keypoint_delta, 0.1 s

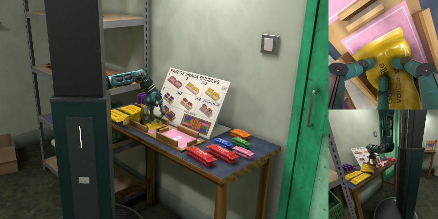R -52 688 1721, 0 100 1, -95 0 30, 34, tips 0 -25 152, 21 12 153, -22 13 152. Base. Camera 730, 0 34 94, 100 -1 0

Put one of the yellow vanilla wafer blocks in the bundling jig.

R504500490504500499496500501t500500500i501500500m500500501 B500500500
